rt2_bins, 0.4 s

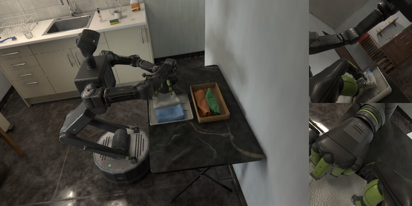R 500 10 50, 0 -57 -82, 0 82 -57, 49, tips 15 15 125, 24 79 125, 6 79 125, -10 40 66, -22 39 59. L 392 -2 57, -1 -73 -69, 0 69 -73, 2, tips 15 -36 126, 24 -52 126, 8 -53 127, -10 -43 56, -22 -41 51. Base. Camera 525 -1177 1029, -10 74 -66, 99 0 -15

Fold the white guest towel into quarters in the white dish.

0 127 119 131 128 128 128 124 128 128 128 128 128 128 128 128 128 128 128 128 128 128 128 128 128 128 128 128 128 255 128 128 128 128 128 128 128 128 128 128 128 128 128 128 128 128 128 128
